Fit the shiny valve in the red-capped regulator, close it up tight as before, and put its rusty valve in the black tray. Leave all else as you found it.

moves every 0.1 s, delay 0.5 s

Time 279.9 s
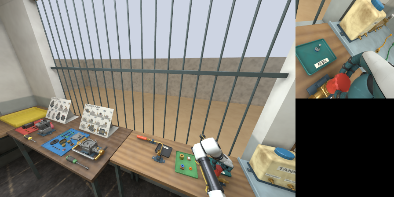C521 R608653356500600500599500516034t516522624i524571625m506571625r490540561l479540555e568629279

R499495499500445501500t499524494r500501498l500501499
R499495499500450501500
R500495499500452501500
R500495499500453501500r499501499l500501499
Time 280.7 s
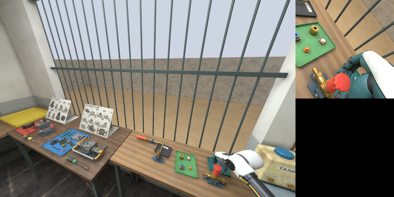C520 R607653356501600499486501599034t516522624i524571626m506571625r490541557l479541552e603616253

R499497499499455500500
R499498499499458500500
R498498499499463500500
R498497498499476500500
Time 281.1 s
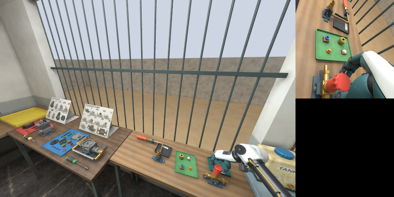C520 R608653356501600500431501572034t515522625i524571626m506571625r490542556l478542551e605611262

hold
R499497497500498499500
hold
hold
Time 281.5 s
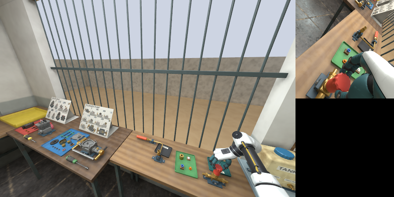C520 R608653356500600501402500522034t515522625i524571626m506571625r490542556l478542551e595607282

hold
hold
hold
R498498498
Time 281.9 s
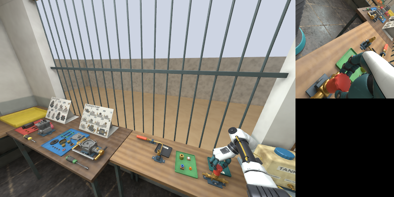C521 R608652356500600500400500507034t514522625i524571626m506571625r490542556l478542551e590601291

hold
hold
R498496498
R498489498500501500500
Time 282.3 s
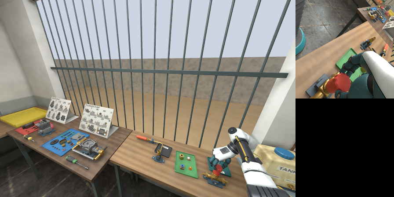C521 R608652356500600500400500507034t514522625i524571626m506571625r490542556l478542551e590602291

R499482498500503500500
R500477498500512500500
R499476499500522500500
R497477505500532500500
R494480513501537500500
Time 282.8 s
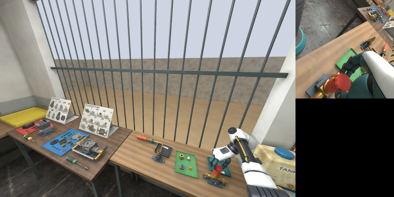C520 R607652356500600500400500507034t514522625i524571626m506571625r490542556l478542551e590602291

R492488521501539500500
R491495526501540501500
R491505527500540501500t503523494i498487497m500488496r500501500
R492511525501540500500
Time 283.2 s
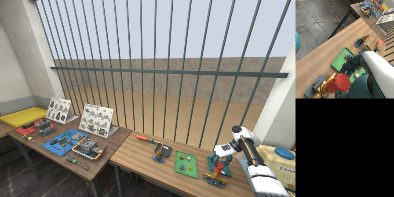C521 R608645356501600500402501521034t514522625i524571626m506571625r490542556l478542551e595604284

R493517523501540500500
R494518521501540499500
R494521520500540500500
R494522519500540499500
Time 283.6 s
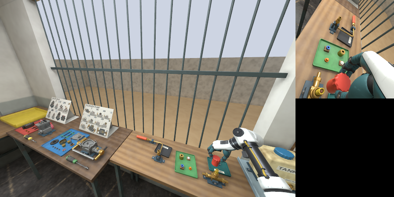C520 R605641363501600500425501566034t514522625i524571626m506571625r490542556l478542551e598608277

R495523517500540499500
R495524514500540499500
R496526509500540499500
R497527506500539499500
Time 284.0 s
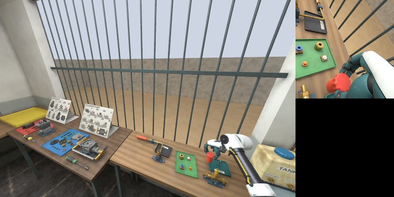C520 R603646373500600500468500595034t515522625i524571626m506571625r490543556l478542551e592616276

R498524502500534498500
R499520500500528498500
R499516499500519499500
R499513499500511499500
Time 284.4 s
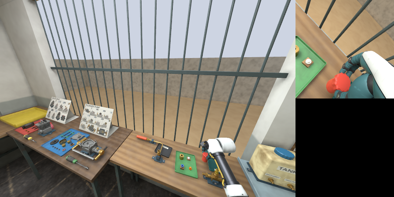C520 R602655380499600500520500598034t515522625i524571626m506571625r490543556l478542551e578623280

R499511498
R498509498
R499504498t501523494
hold
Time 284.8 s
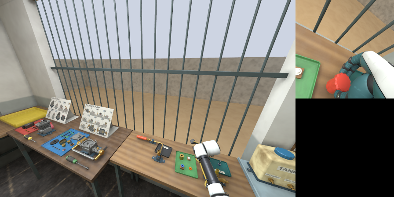C521 R602665381500600500561500579034t515522625i524571626m506571625r490543556l478542551e566626284

hold
hold
R500499499
hold
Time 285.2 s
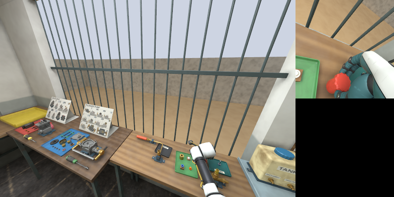C521 R602670381501600500569499573034t515522625i524571626m506571625r490543556l478542551e563626285

R500500499
R500499499
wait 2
Rt500512497i499493498m500494498
Rt500501500i500499500m500499500
Rt500498500i500502500m500502500
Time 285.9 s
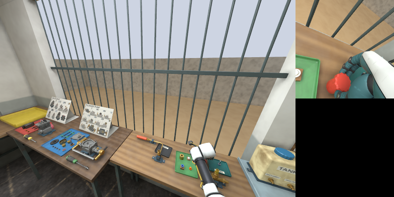C520 R602671382501600500569499573034t515522625i524571626m506571625r490543556l478542551e564626286

Rt500496500i500505500m500504500
Rt500491500i500511500m500511500r500499502l500499501
R499499499t500490500i500511500m500511500r500497503l501497503
Rt500494500i500507500m500507500r500498506l501498505
Ri500502500r500499504
Rr500500503l500500502
Rt500501500i500499500m500499500r500500502l500501503
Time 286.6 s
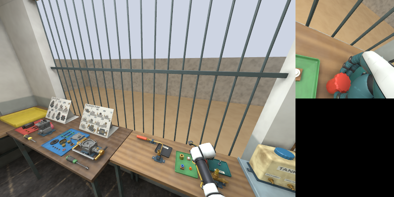C520 R602671382501600500569499573039t515519625i524573626m506573625r490543556l478542551e564626285

R499492499r500500502
R499482499r500500502
R500471497503505501500r500500502l500500501
R500462493508515504500r500500502
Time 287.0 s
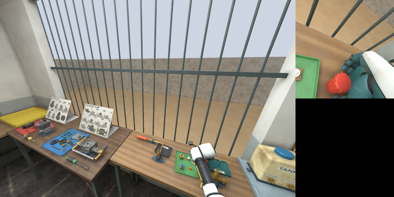C520 R602671381501600500569499573057t515511625i524583626m506583625r490540562l479539556e563626285

R500461482513524506500r500500502l500499501
R500462469517530507500
R501470457518532507500
R501475451519533508500
R501482451518531508500
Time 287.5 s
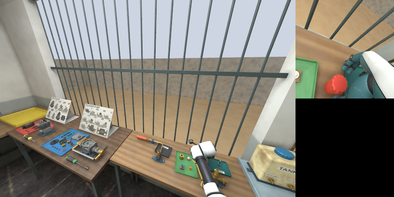C521 R602666381500600501570499572056t515511625i524582626m506582626r490540564l478540558e564626285

R500488455516529507500
R500492463513524505500
R499496472510518504500
R499499482506511503500
